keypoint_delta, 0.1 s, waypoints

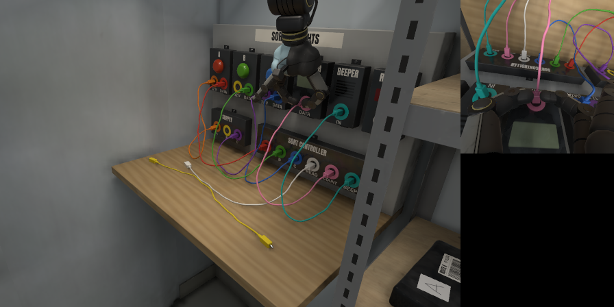R 194 199 794, 24 93 28, -76 0 65, 10, tips 0 -18 157, 30 125 157, 0 15 160, -30 126 156. Camera 447, 1 40 92, 100 -3 0

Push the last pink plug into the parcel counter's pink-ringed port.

R508502510493499506508499494t500519488i500502499m500470479r500500500
